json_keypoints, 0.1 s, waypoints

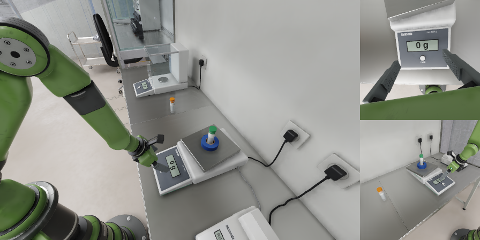R 344 -232 130, 39 -26 -88, -56 -83 0, 104. Camera 76 -446 669, 66 30 -69, 41 -91 0
{"arm": {"points": [297.1, -200.2, 235.6, 378.7, -180.6, 129.8, 309.3, -283.3, 129.9]}}

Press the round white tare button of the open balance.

{"done": true}
